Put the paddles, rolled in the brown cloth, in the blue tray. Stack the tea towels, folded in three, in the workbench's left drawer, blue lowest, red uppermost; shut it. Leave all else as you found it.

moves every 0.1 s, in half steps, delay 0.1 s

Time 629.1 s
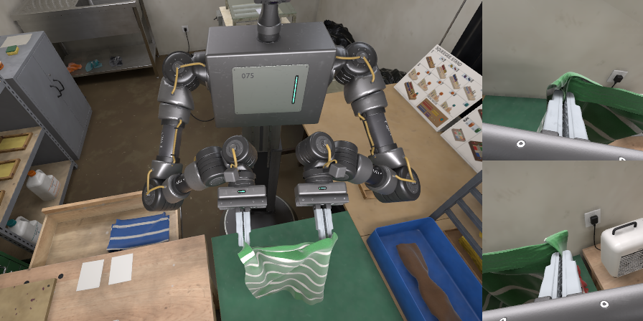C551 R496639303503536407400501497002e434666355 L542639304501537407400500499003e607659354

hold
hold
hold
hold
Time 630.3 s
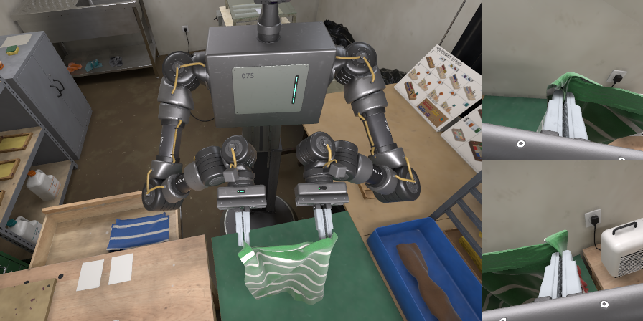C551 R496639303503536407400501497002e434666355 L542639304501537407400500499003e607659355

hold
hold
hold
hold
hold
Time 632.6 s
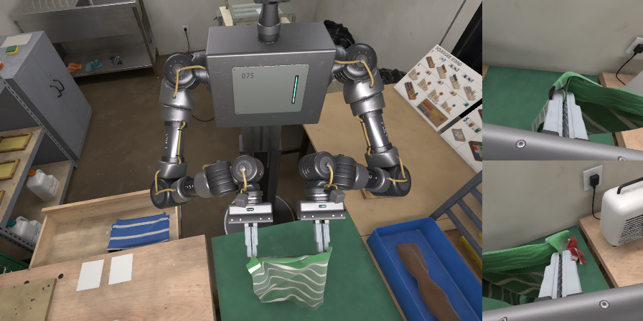C551 R501665306502555417400500498002e436675363 L546664307501555416400500498003e611671366

R516580510518500502500 L514580510520500500500
R514582512520500502500 L512578512518500500500
R510580518520500500500 L508578518518500500500
R506580524520500500500 L504580524520500500500
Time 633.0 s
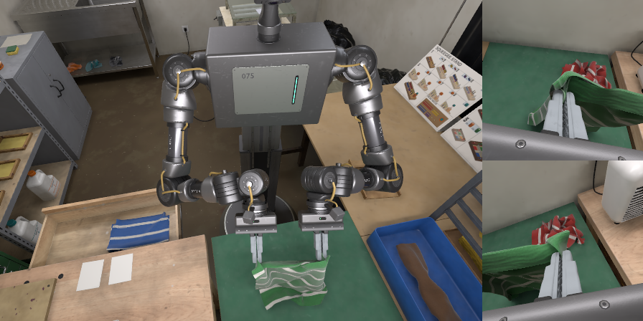C551 R504682308501566425400500498002e438680369 L548682309501566425400500498003e612679376

R502580528520500500500 L502580526520500500500
R502578528520500500500 L502578526518500500500
R502580528520500500500 L502580526520500500500
R504580526520500500500 L502582528520500500500
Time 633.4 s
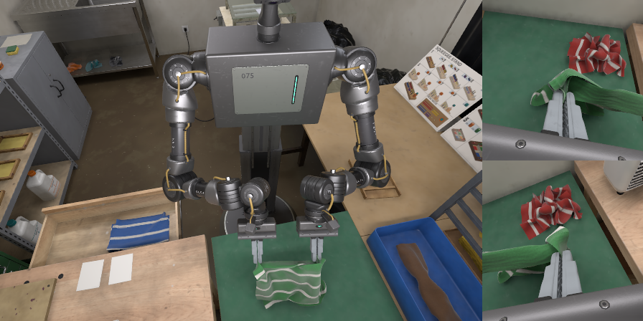C551 R505699314501577436400500498002e440687377 L549699315501577436400500498003e610687386

R502580526520500500500 L504580528520500500500
R502578528518500500500 L504576528518500498500
R499568532516500500500 L499568532516500500500
R497558536516500500500 L495558534516500500500
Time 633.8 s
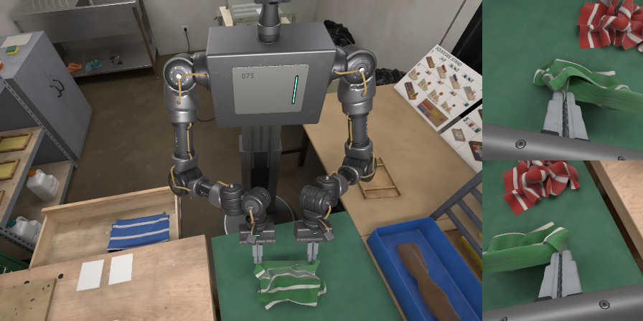C551 R505717320501585448400499498002e442692386 L549716321501585448400500498003e604693398

R495554538516500500500 L493554538516500500500
R493552538514500500500 L495552538514500500500
R495554538514500498500 L495556538514500500500
R495554538514500500500 L495554536514500500500
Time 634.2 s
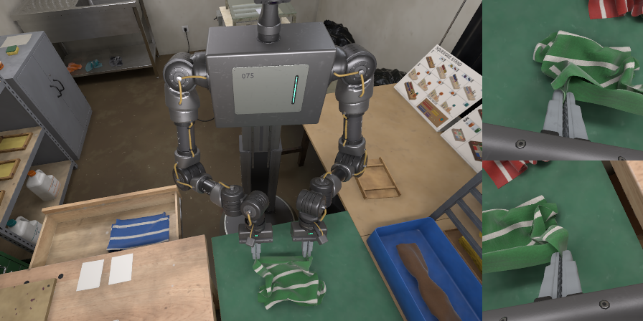C551 R504730329501591459400500498002e444696397 L548730330501591459400500498003e599698408

R495554538514502500500 L495554538514500500500
R495550536514500500500 L495550538514500500500
R495542534512500500500 L497540534512500498500
R495530532510500500500 L495530532510500500500
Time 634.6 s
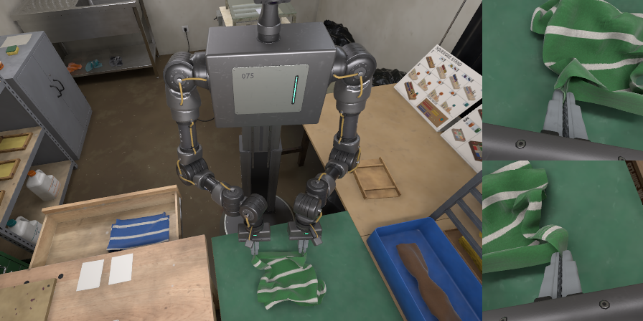C551 R503740336501595468400500498002e445698403 L547740337501595468400500498003e596699413

R495526530508500500500 L495526530508500500500
R497524530508500500500 L495524530508500500500
R495524530508500500500 L497524530508502500500
R496522528508500500510 L497524530508502500510
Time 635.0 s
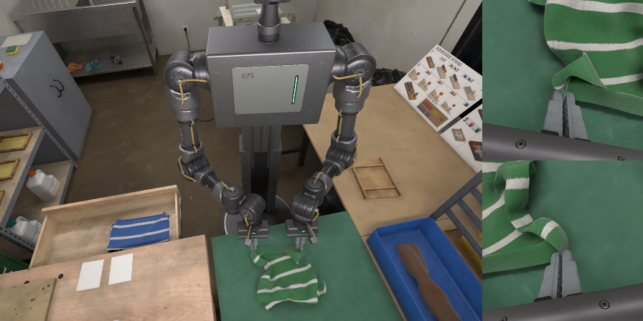C551 R502746343501597475400500498002e446700410 L546746344500597475400500499003e594700419

R496514518 L502514518504500500509
R494504506500500500523 L506504506502500500521
R492500502 L508500500500500500500
R492500500500500500512 L508500500500500500525
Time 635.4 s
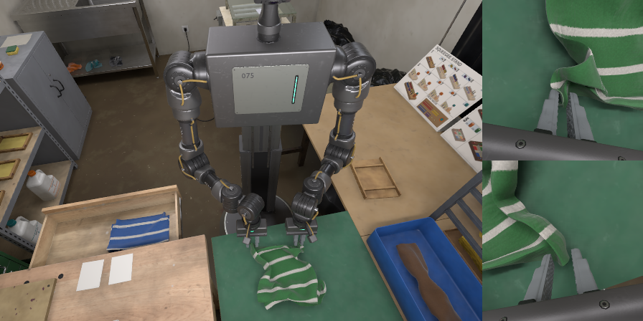C551 R501748346501597476400500498025e445700412 L547748346500597476400500499016e593701422

R490500500 L510498500
R490498500500500500513 L510496500500500500519
R488496500 L510496500
R488494500 L510496500
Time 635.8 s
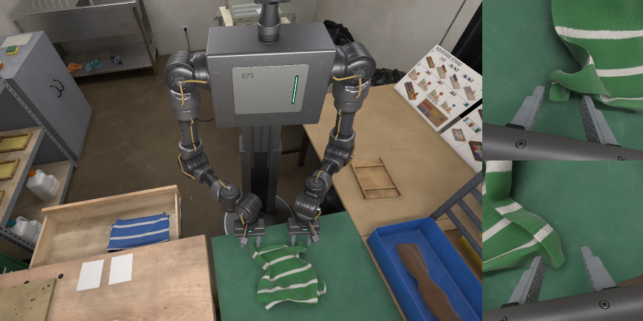C551 R499748345501597476400500498050e444700413 L549748346500597476400500499050e593701423

R488488504 L510490504
R488482510 L510482510
R488480512 L510478512
R488480510 L510478512
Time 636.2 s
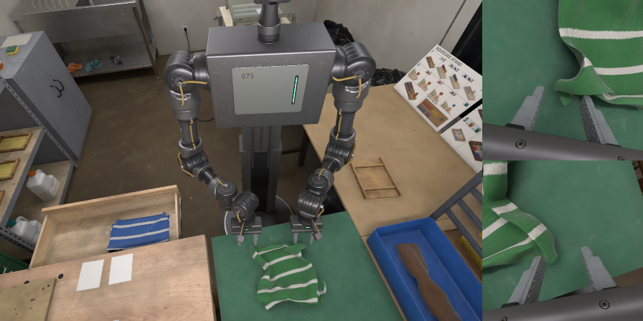C551 R497745347501597476400500498050e444701416 L551745348500597476400500499050e594701424

R492486506 L506488506
L502496502
hold
hold
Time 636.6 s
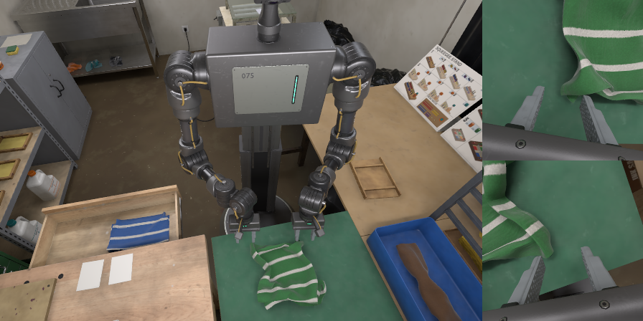C551 R495743348501597476400500498050e444701418 L552743349500597476400500499050e595700426

hold
R506502504500504500497 L492500506500484500497
R510502508500506500495 L484500514500468500495
R510502508500506500500 L484502516498464500500
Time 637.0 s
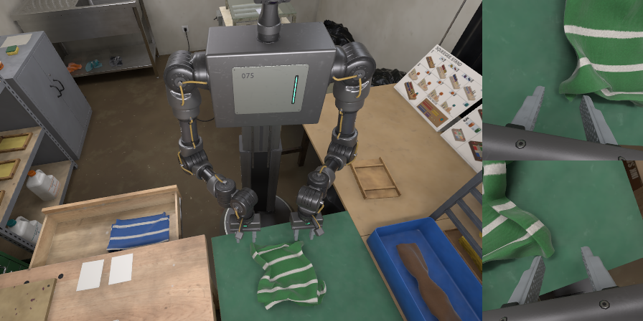C551 R496743348500597476400500500046e444701417 L551743350502597476400500490045e597700424

R510502508500506500497 L484502514500464500500
R510502508500506500500 L482500516500464500500
R510502508500506500500 L480500518500464500495
R510502508500506500500 L482500518500464500500
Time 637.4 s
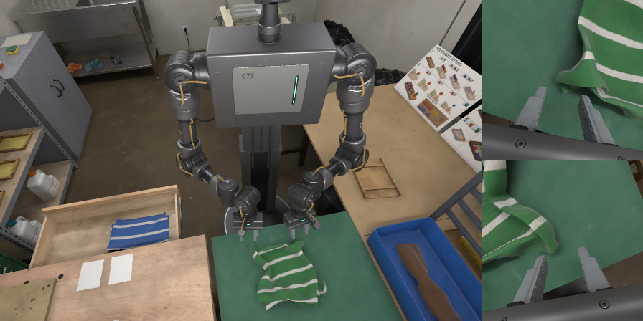C551 R498743350499597476400500505042e442700415 L547743354510597477408500460040e603698412

R510502508498504500500 L484500516500466500500
L490500510500478502500
R500500500500502500497
R500500500
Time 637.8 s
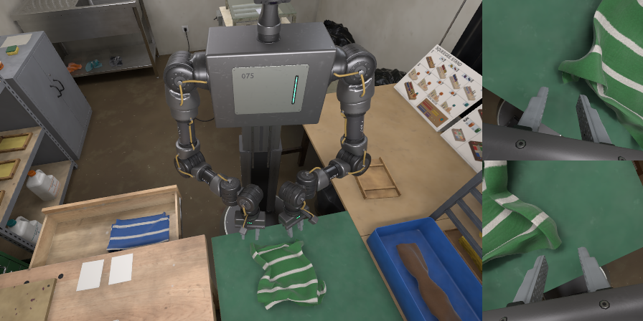C551 R500744351498597475400500507042e441700413 L545743356513597479416500445040e602697409

hold
hold
hold
hold
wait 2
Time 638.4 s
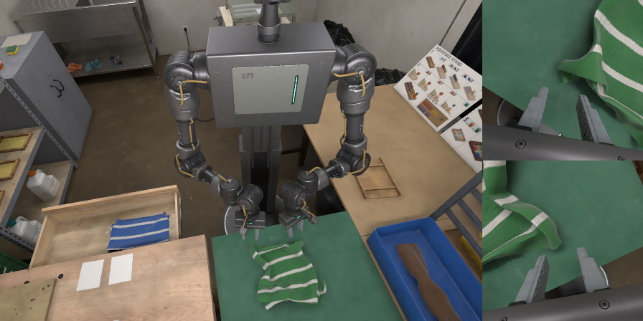C551 R500744351498597475400500508039e441700414 L545743356513597479416500446040e602697409

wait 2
R492510490500494500500 L508512496
R484522482502488500500 L514526490502500500500
R482528478502486500500 L518532488
R484526480502488500500 L516530490
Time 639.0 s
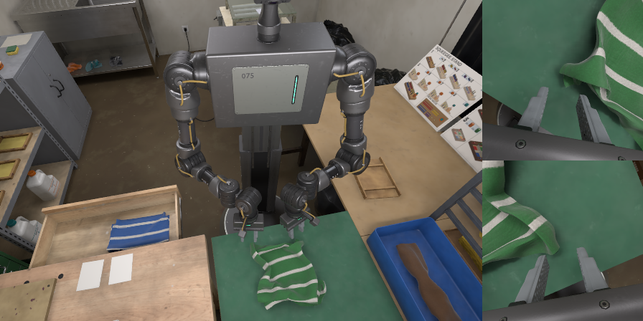C551 R498746349499597476400500503039e442700415 L546746355513597480416500446040e602697411

R490522486500494500500 L512524494
R496518496 L504520498
R498516500 L500516500
R500516500 L500516500
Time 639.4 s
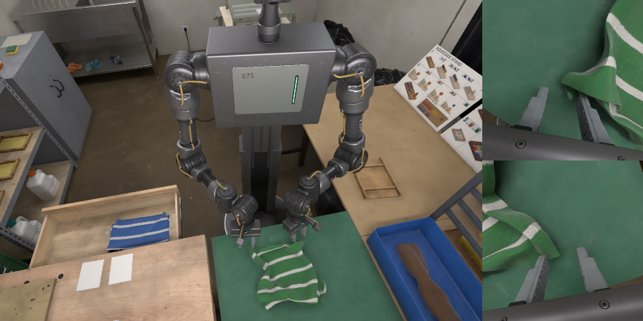C551 R496751346500597476400500498039e442700415 L549751353513597480416500446040e601698413

hold
hold
R500502500
hold
hold
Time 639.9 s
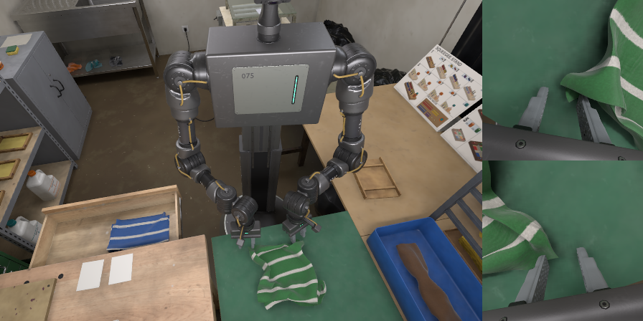C551 R496753346500597476400500498039e441700414 L549753354513597480416500446040e601698414

R500494502500500500503 L496500498500500500494
R500486504500500500505 L494500498500500500487
R500482504 L494500496
R500482504 L494500496500500500492
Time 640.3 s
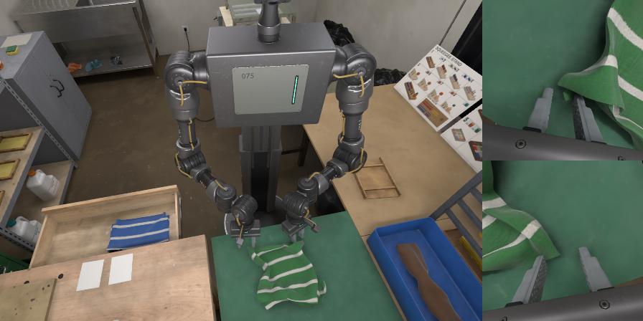C551 R496751347500597476400500498044e441700415 L548753353513597480416500446027e601698413

R502484504 L492500496
R506484504500500500503 L492500496500500500494
R508484504 L492500496
R508484506 L492500496500500500493
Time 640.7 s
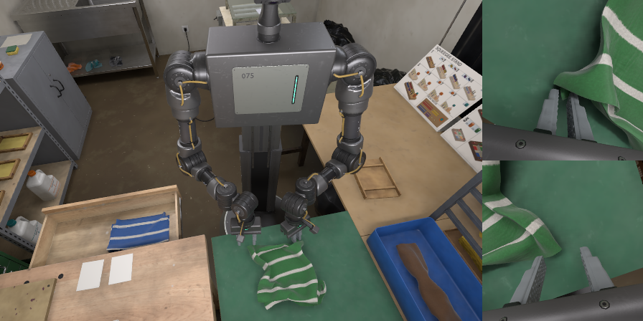C551 R497748348501597476400500498047e442700416 L546753352513597480416500446013e599698412

R508484506 L494500496500500500493
R506486506 L494500496500500500495
hold
R500498500500500500503
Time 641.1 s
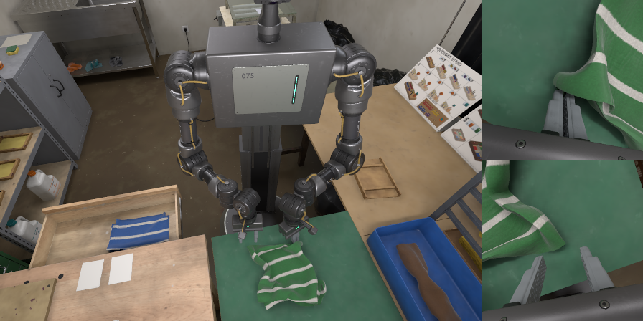C551 R498745349501597476400500498047e443701416 L545753351513597480416500446002e598698411

hold
hold
hold
hold
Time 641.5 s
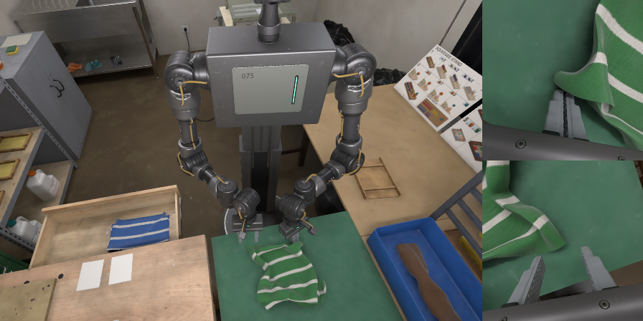C551 R498745349501597476400500498050e443701416 L545753351513597480416500446002e598698411

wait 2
L510494504500508500500
L518488508500516500500
L524486510500520500500
L524488510500520500500
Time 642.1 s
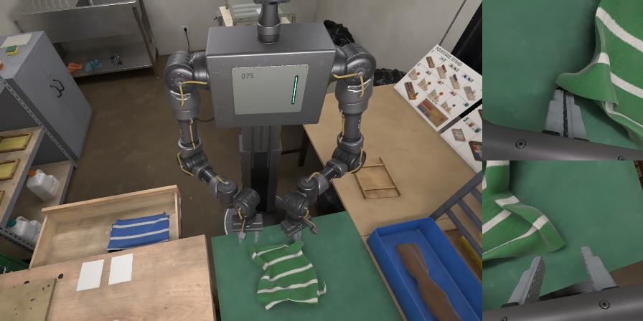C551 R498745349501597476400500498050e443701416 L548751353511597479411500454002e601698415

L526492508500518500500
L528498506500516500500
L530500505500516500500
L532500507500516500500
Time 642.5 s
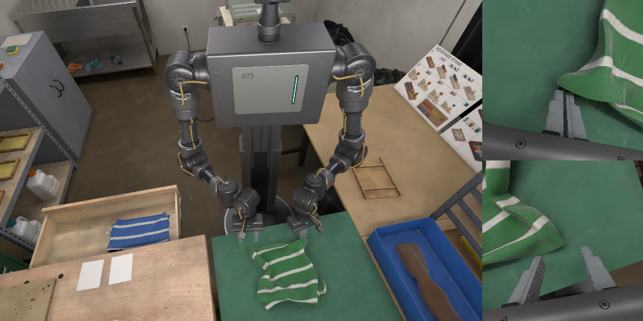C551 R498745349501597476400500498050e443701416 L553750354508597478406500465002e604699420

L532500509500516500500
L530500507500516500500
L530500507500516498500
L530500507500516498500
